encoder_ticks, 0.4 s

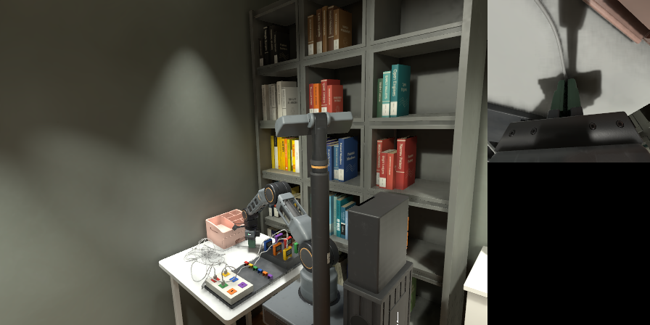R joints 15 49 80 0 51 -51, 585 -138 21, 0 0 -100, 60 -80 0, 3. Torso joints 400. Base. Camera -495 832 762, 74 -65 -18, -67 -74 -6
2216,2603,2962,2047,2628,1464,3,400,0,0,2048

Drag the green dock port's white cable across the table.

2137,2611,2911,2047,2671,1744,2,400,0,0,2048
